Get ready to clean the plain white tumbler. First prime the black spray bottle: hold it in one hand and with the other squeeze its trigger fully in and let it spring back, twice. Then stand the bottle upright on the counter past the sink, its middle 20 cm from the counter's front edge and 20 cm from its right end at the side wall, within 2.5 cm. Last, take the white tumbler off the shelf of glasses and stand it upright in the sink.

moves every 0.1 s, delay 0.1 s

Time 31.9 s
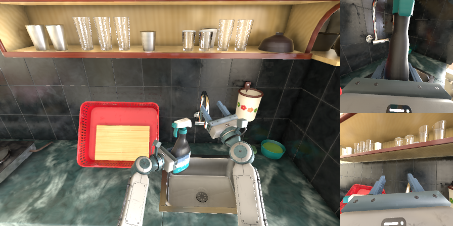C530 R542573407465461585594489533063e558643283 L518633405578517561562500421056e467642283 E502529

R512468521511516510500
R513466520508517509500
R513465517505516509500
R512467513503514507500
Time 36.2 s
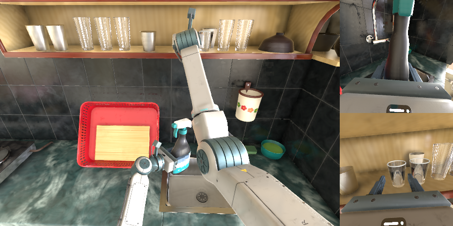C530 R521519453510508599599501490063e533570328 L518633405578517561562500421056e467642283 E502529

R505496510500500499500
R506496517
R505497520
R503498519
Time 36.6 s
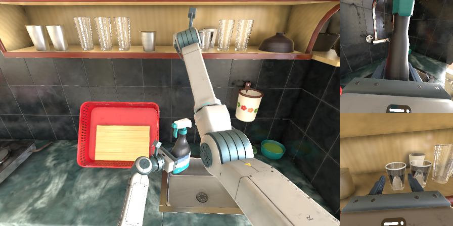C530 R523518456510508599599500490063e534566329 L518633405578517561562500421056e467642283 E502529

R503498516
R502498510
R501497504
hold
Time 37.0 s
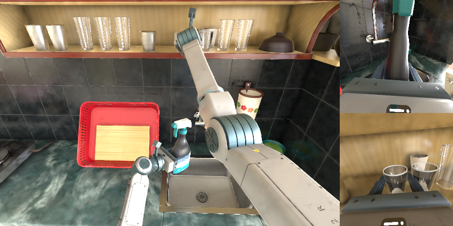C530 R524518464510508599599500490063e537555330 L518633405578517561562500421056e467642282 E502529

R500497497
hold
hold
hold
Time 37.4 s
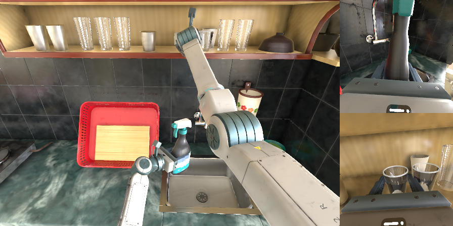C530 R524518465510508599599500490063e537553330 L518633405578517561562500421056e467642282 E502529

R501498496501500500497
hold
hold
hold
R500498496500500500497
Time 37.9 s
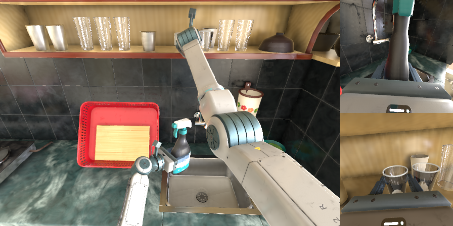C530 R524518465510507599599500490060e537554330 L518633405578517561562500421056e467642282 E502529

hold
R500498496500500500497
hold
R500497496500500500497
R500496496
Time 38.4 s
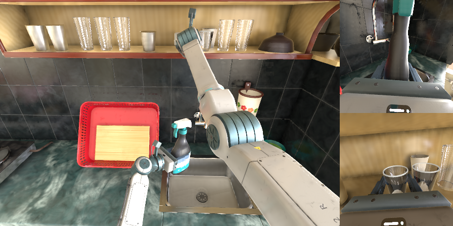C530 R524518465510507599599500490057e537554330 L518633405578517561562500421056e467642283 E502529

R500493496500500500497
R500491495
R501490495
hold
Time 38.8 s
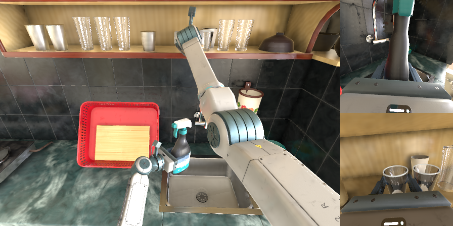C530 R523517465510508599599500490057e537552330 L518633405578517561562500421056e467642282 E502529

R501494495
hold
hold
hold
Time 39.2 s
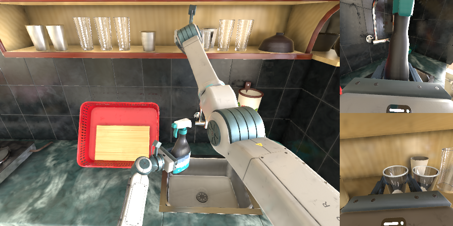C530 R524516465510508599599500490057e537551330 L518633405578517561562500421056e467642282 E502529

hold
hold
R501497494
R501498493
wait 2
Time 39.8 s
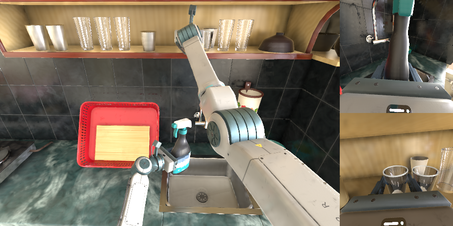C530 R524516464510508599599500490057e537551330 L518633405578517561562500421056e467642282 E502529

hold
hold
R500497492
R499497487
R498496479
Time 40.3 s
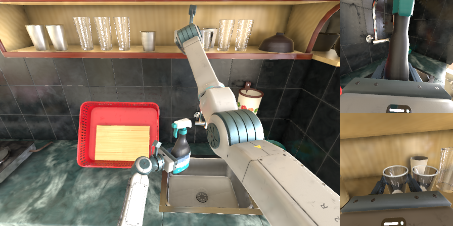C530 R524516464510508599599500490057e537553330 L518633405578517561562500421056e467642282 E502529

R499496471
R503495462501502500500
R509496455501505500500
R520497449500509500500
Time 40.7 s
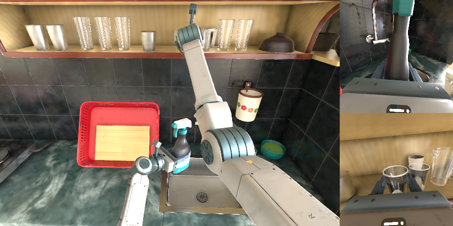C530 R524516454511507599599500489057e535564329 L518633405578517561562500421056e467642282 E502529

R529497447500513500500
R535497446500515500500
R538498447501516500500
R541504453501514500500
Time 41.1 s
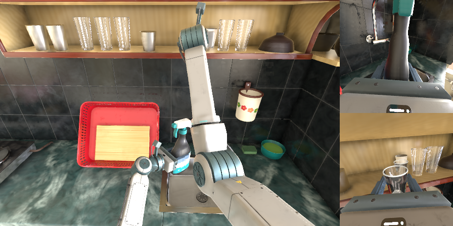C530 R533516437525508597597500475057e531578325 L518633405578517561562500421056e467642283 E502529

R545512461501512500500
R550523474500509500500
R554533484500507500500
R555541490500505500500
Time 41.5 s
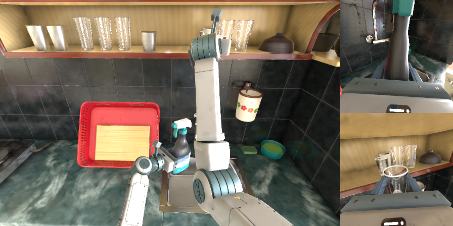C530 R549521426537507593593500463057e531589322 L518633405578517561562500421056e468642283 E502529

R554545491500505500500
R551548490500505500500
R547549489500506500500
R545550488501506500500
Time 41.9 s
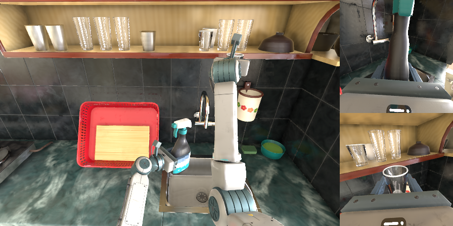C530 R567538423542507590591500458057e541603319 L518633405578517561562500421056e467642282 E502529

R543551489501507500500
R543552490500507500500
R543554491500507500500
R542554490500506500500
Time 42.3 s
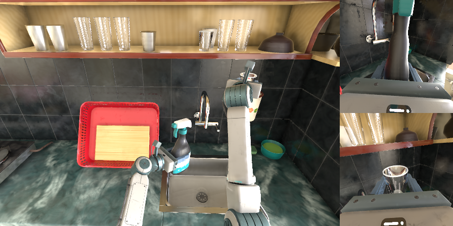C530 R580554421548507587587500451057e552617312 L518633405578517561562500421056e467642283 E502529

R542554490500506500500
R541553489500505500500
R541553489500505500500
R540553489500505500500
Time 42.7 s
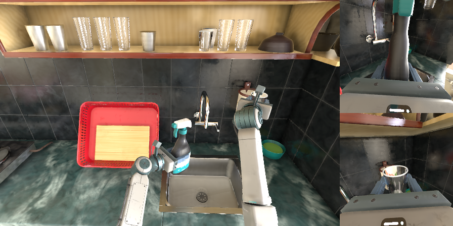C530 R597576418555507583583500445057e563628303 L518633405578517561562500421056e467642283 E502529

R540553489500505499500
R540554489500505499500
R541554488500504500500
R541553488500504500500
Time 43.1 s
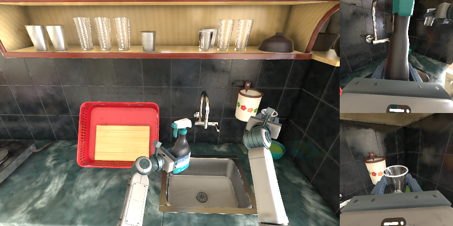C530 R611596416560507580580500440057e573636293 L518633405578517561562500421056e467642283 E502529

R541552486500503500500
R541552486500503500500
R541551485500503500500
R541551484500504500500
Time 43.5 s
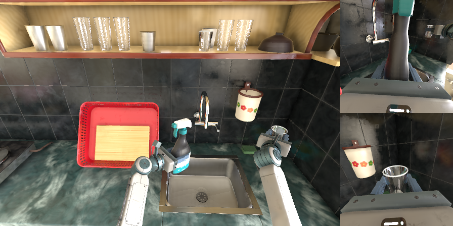C530 R626615412563507578578500437057e584640284 L518633405578517561562501421056e467642283 E502529

R541551483
R541550482501503500500
R541549480501503499500
R542548479
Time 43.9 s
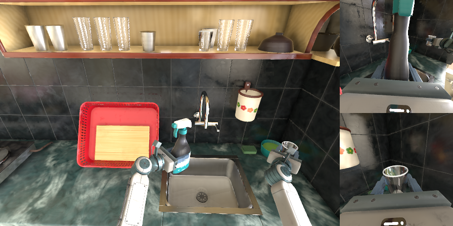C530 R639632407565507576576500435057e593642276 L518633405578517561562500421056e467642283 E502529

R542548478500502500500
R543547477500502500500
R542547476500502500500
R543545475
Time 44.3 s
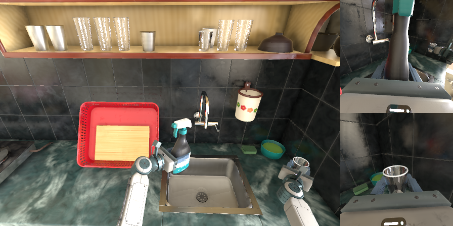C530 R656652400567506574574500432057e600642271 L518633405578517561562501421056e467642283 E502529

R543544473500501500500
R545542471
R543541471500501501500
R534537476
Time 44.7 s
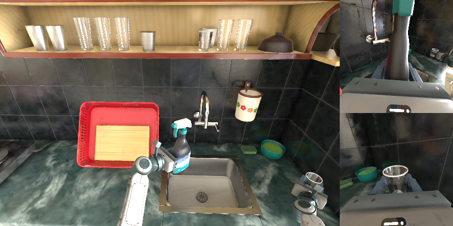C530 R672668391568506573573500432057e606640268 L518633405578517561562501421056e466642283 E502529

R522534483499501501500
R510527490
R502520495
R498510498
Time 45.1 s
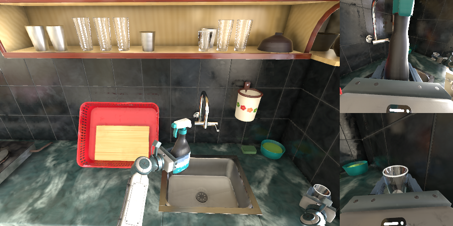C530 R679681386569507572572500431057e608638270 L517633405578517561562501421056e466642283 E502529

R498503498
hold
hold
hold
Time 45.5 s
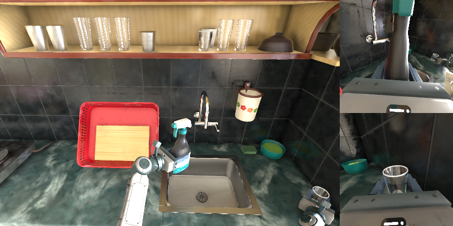C530 R680683386569508572572500431057e607637273 L518633405578517561562501421056e466642283 E502529

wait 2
R498496499
R497495500
R497495500
hold
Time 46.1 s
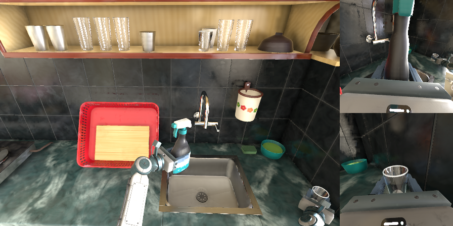C530 R679683387569508572572500431057e607637273 L517633405578517561562500421056e466642283 E502529

hold
R498496498
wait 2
R498497497
R498498497501500499500
R498499496
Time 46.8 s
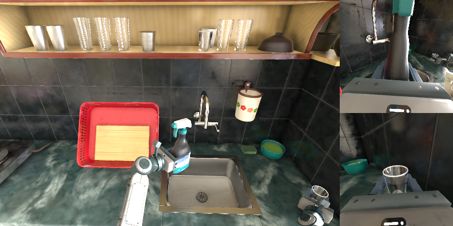C530 R679683387569508572572500431057e606637273 L517633405578517561562501421056e466642283 E502529

R498499497501500500521
hold
hold
hold
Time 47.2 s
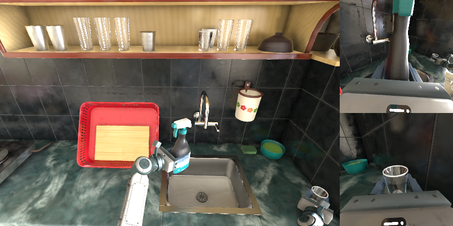C530 R679683387569507572572500431057e606637274 L518633405578517561562501421056e466642283 E502529

hold
hold
R498496497
R496495495
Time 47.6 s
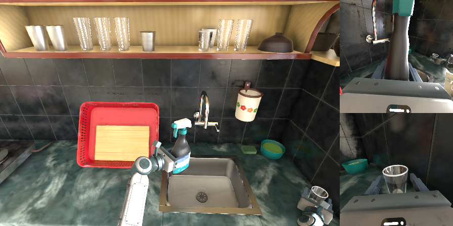C530 R679684387569507572572500431078e606637274 L518633405578517561562500421056e466642283 E502529

R493492491
R488488485
R481483480
R473476478501500499500
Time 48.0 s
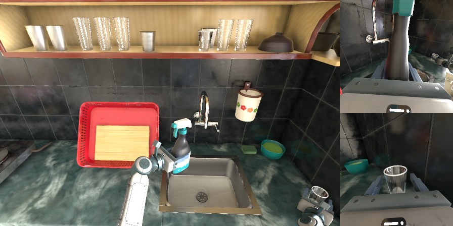C530 R677682384569507572572500431078e606639269 L518633405578517561562500421056e466642283 E502529

R468469480502500498500
R464460486503500497500
R461453494503500497500
R459447504504500497500
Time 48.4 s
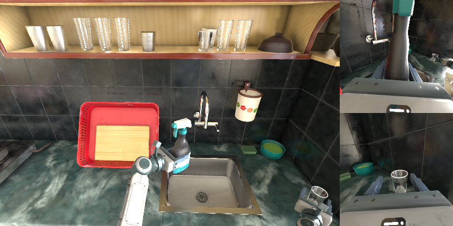C529 R666672379569504572572500431078e606645255 L518633405578517561562501421056e466642283 E502529

R459444511504499497500
R459443515
R459443517503498498500
R459443519
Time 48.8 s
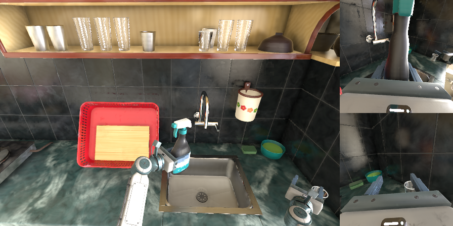C530 R652653383569500573573501431078e602647252 L518633405578517561562500421056e467642283 E502529

R460444520502498500500
R460443521502497500500
R460444521
R460444521501497500500
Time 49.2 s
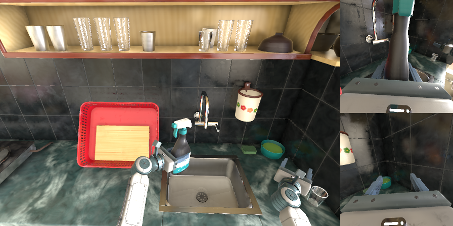C530 R640637389567499574574502433078e596648258 L518633405578517561562501421056e467642283 E502529

R460444520501497500500
R460443519501497500500
R460442519501497500500
R460442518501497501500
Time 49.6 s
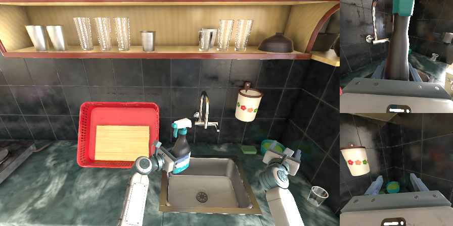C530 R627619397565498576576502435078e587647268 L518633405578517561562501421056e467642283 E502529

R461442517500497501500
R461442516500496501500
R461442516500496500500
R460441515500496500500
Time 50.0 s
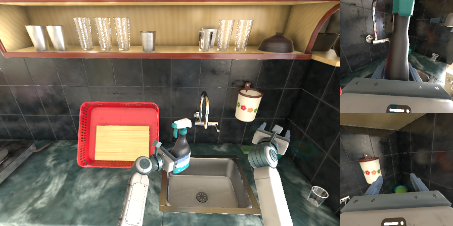C530 R612597405561499579579503439078e577644281 L518633405578517561562500421056e467642283 E502529

R461442515500496500500
R461441514499496501500
R461441514499495501500
R461441513499495501500
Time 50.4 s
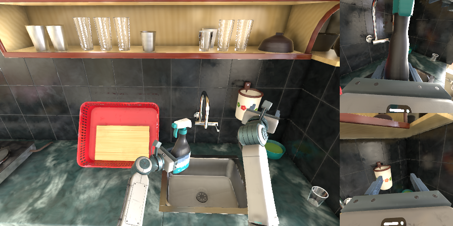C530 R600580410558500581581503442078e566636294 L518633405578517561562500421056e467642283 E502529

R461441513499495500500
R460442513499494500500
R460442512499494500500
R460442512499494501500
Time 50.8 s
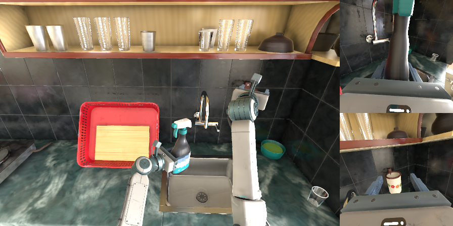C530 R585558416553502585585503447078e555625306 L518633405578517561562500421056e467642283 E502529

R460442512499494501500
R459442513498494500500
R458443513498494500500
R457444513498495500500
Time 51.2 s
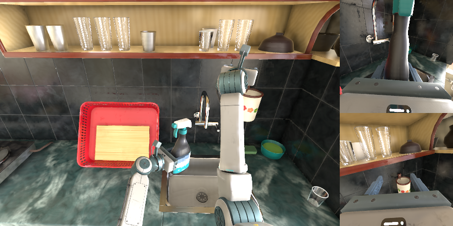C530 R571538421547504588588502453078e546610316 L518633405578517561562500421056e467642283 E502529

R456447513498495500500
R456453516498494499500
R458461519498494499500
R463474525499492499500
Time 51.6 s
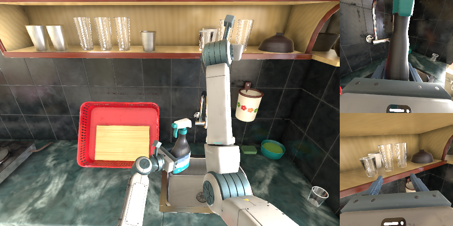C530 R556521428541506591591501459078e538593323 L518633405578517561562500421056e467642283 E502529

R468485531500491500500
R473495536500489500500
R478500537500489500500
R482502533500489500500
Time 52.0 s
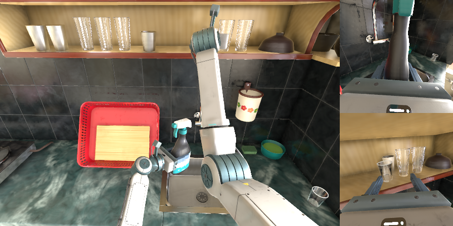C530 R545517439531507595595500469078e536581326 L518633405578517561562500421056e467642283 E502529

R485502527500491500500
R489501518501493500500
R493500511
hold
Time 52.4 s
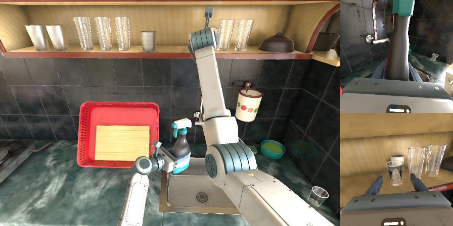C530 R540518449522507597597500478078e538575328 L518633405578517561562500421056e467642282 E502529

R499498500500499500500
hold
hold
hold
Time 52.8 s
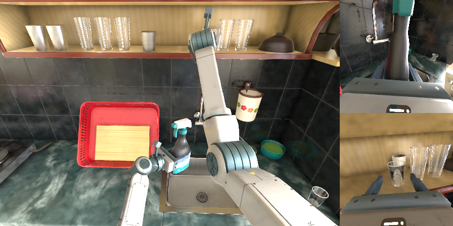C530 R539518451521507598598500479078e539574329 L518633405578517561562500421056e467642283 E502529

hold
hold
R501498495
hold
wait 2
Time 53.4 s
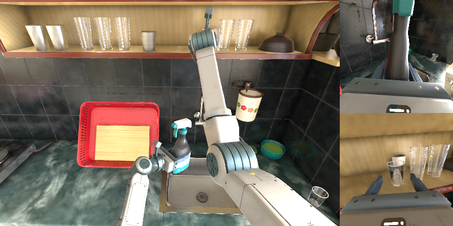C530 R539518450520507598598500479078e539574329 L518633405578517561562500421056e467642283 E502529

R502499503
R504499508
R505498514
R505497517
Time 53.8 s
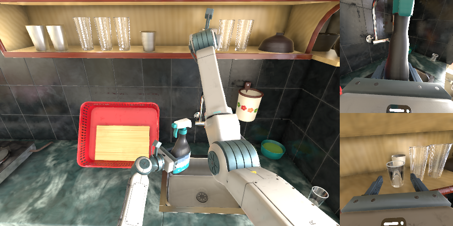C530 R540519453521507598598500479078e540573329 L518633405578517561562500421056e467642283 E502529

R505498518
R505497517
R504498513
R503497509
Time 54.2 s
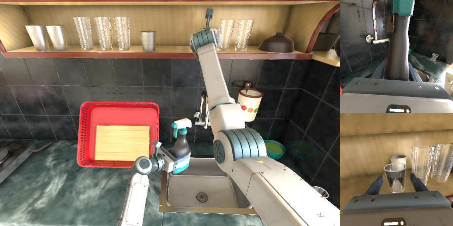C530 R542519459521507598598500479078e542566331 L518633405578517561562500421056e467642282 E502529

R501497505
R501497502
R500497500
hold
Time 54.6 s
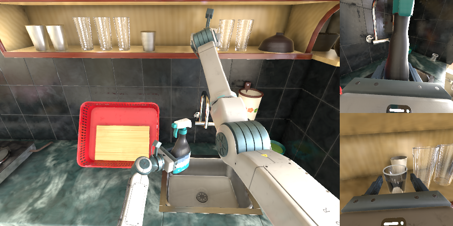C530 R543519463521507598598500479078e544561331 L518633405578517561562500421056e467642282 E502529

hold
hold
R500498496500500500497
hold
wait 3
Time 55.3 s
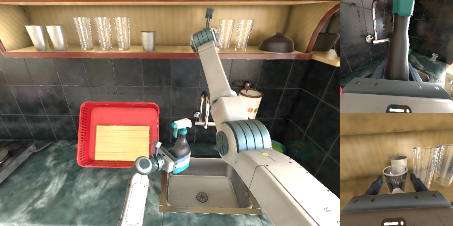C530 R542519463521507598598500479078e544560331 L518633405578517561562500421056e467642282 E502529

R500498496500500500497
hold
R500498496500500500497
hold
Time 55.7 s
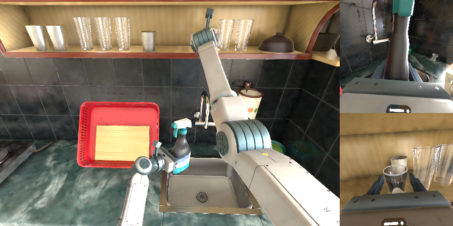C530 R542519463520507598598500479069e544560331 L518633405578517561562500421056e467642282 E502529

R500497496501500500497
hold
R500497496500500500497
hold
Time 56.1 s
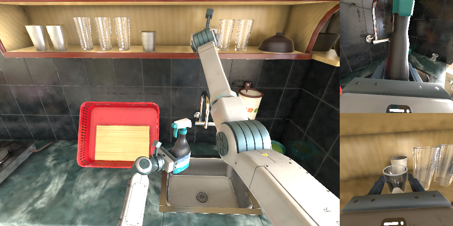C530 R543519463521507598598500479066e544560331 L518633405578517561562500421056e467642282 E502529

R500497496500500500497
hold
R500498497501500500497
hold
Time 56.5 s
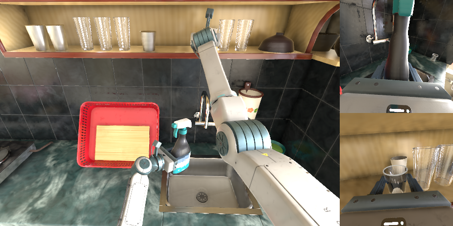C530 R542518463520507598598500479058e544560331 L518633405578517561562500421056e467642282 E502529

R500498497500500500497
hold
hold
R500498496500500500497
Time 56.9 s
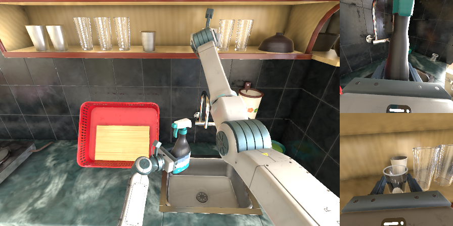C530 R542518463521507598598500479058e544560331 L518633405578517561562500421056e467642283 E502529

R500496496
R500494496
R500491496
R500490496
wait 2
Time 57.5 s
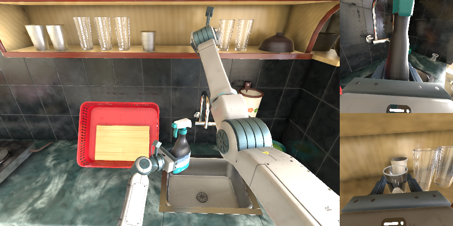C530 R542517463520507598598500479057e544558331 L518633405578517561562500421056e467642282 E502529

hold
hold
R500497492
R499496487
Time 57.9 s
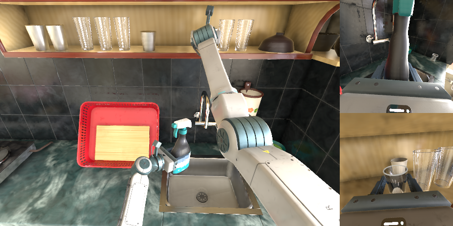C530 R542517463521507598598500479057e544558331 L518633405578517561562500421056e467642282 E502529

R497496478
R496496469501501500500
R500496458501504500500
R506496449501507500500
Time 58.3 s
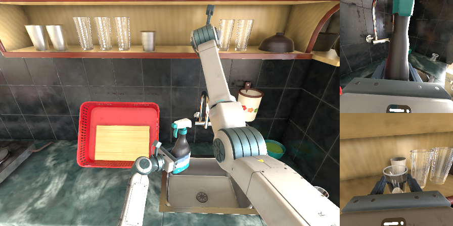C530 R542516458521507598598500479057e542565330 L518633405578517561562500421056e467642282 E502529

R512496443500509500500
R517497441500511500500
R521501444500511501500
R524507450500511501500
